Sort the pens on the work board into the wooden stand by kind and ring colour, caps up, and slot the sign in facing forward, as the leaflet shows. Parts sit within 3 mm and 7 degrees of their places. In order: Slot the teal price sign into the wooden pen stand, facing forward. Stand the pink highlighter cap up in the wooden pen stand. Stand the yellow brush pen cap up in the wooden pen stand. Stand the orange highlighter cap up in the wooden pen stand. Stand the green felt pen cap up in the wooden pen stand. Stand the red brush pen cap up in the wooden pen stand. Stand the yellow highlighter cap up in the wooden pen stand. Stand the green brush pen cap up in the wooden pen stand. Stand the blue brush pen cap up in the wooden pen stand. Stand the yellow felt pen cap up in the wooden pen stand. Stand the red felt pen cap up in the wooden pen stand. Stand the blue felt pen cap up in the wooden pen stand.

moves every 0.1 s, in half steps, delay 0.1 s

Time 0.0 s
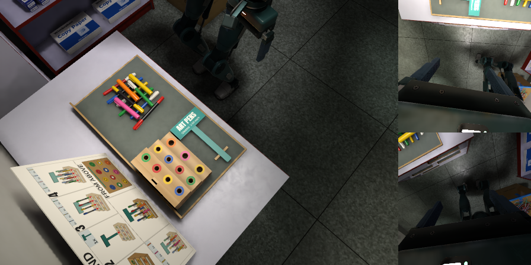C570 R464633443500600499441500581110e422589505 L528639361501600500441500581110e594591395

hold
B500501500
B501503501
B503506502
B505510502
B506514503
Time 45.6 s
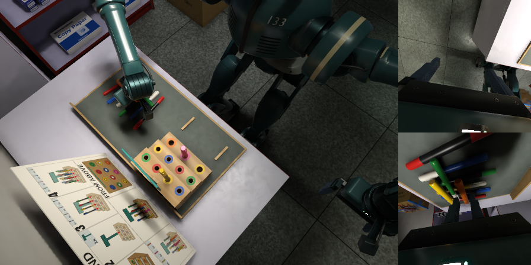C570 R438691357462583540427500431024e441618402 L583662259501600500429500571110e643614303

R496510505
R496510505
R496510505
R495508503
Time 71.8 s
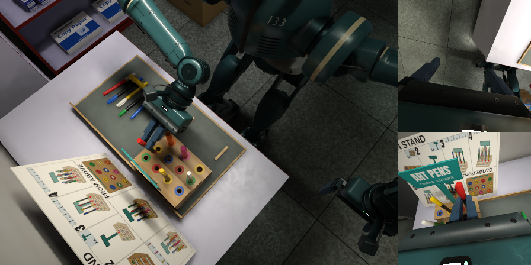C570 R466651292439549438429500570010e456609386 L583662259501600500429500571110e643614303

R506504479
R502508491
hold
hold
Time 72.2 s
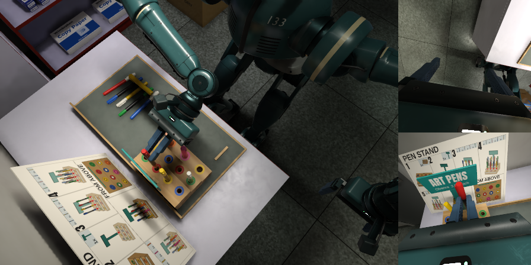C570 R467652289438547437429500570010e458610383 L583662259501600500429500571110e643614303

R498500499
hold
hold
hold
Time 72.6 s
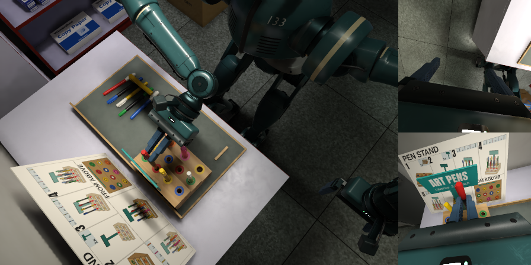C570 R467652289438547437429500570010e458610383 L583662259501600500429500571110e643614303

R500504500
R500508500
R498510499
R498510499
R500512500
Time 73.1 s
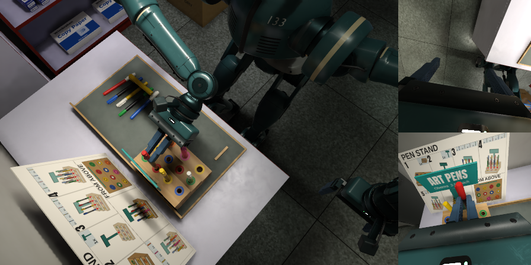C570 R466654289438547437429500570010e458611383 L583662259501600500429500571110e643614303

R502512501
R500512500
R500512500
R500510500
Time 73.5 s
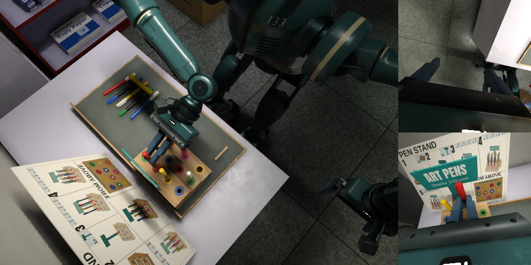C570 R466656289438547437429500570010e458612382 L583662259501600500429500571110e643614303

R500510500
R500512500
R500512500
R500510500
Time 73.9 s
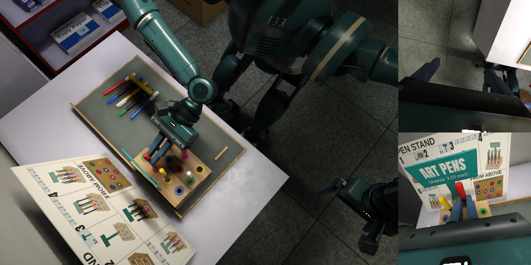C570 R467659289438547437429500570010e458613382 L583662259501600500429500571110e643614303

R500510500
R500512500
R500512500
R500512500
